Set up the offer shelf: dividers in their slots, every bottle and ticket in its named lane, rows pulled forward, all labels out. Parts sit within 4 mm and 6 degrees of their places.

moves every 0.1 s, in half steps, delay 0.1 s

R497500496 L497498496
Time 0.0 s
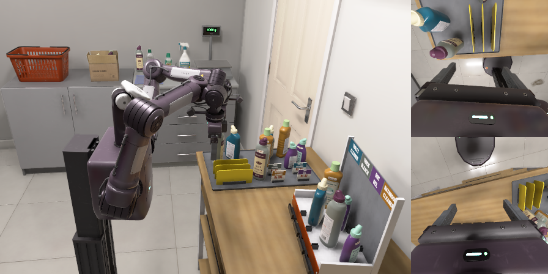C527 R512657524500600500499500600110e458598466 L521675608500600500500500400110e446608616

R497496496 L496496498
R496488498e503490504 L498486499e504488500
R496476498e504478502 L498476499e504476500
R497466496e505466503 L497466496e504466500
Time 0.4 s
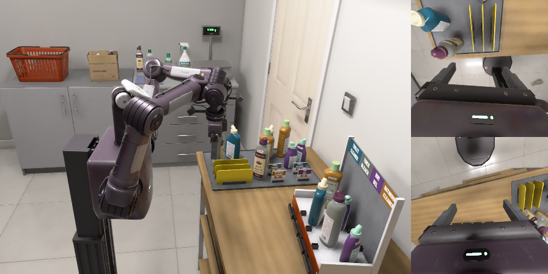C527 R512655524500600500499500600110e458597466 L521673608500600500500500400110e446607616

R497458496e502462505 L497456496e505460498
R497450496e495458511 L497448496e505454494
R497448496e491458514 L497448496e504454491
R496454498e498460510 L496454498e504458495
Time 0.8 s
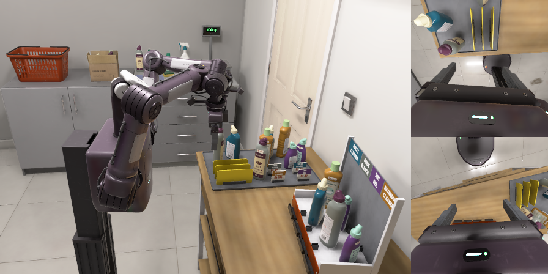C527 R512645524500600500499500600110e457589467 L521663608500600500500500400110e446599615

R496458498e502462505 L496458498e504460500
R499460497e503462504 L497458496e504460500
R499462497e506462501 L497460496e506460501
R497460496e505460503 L497460496e504460500
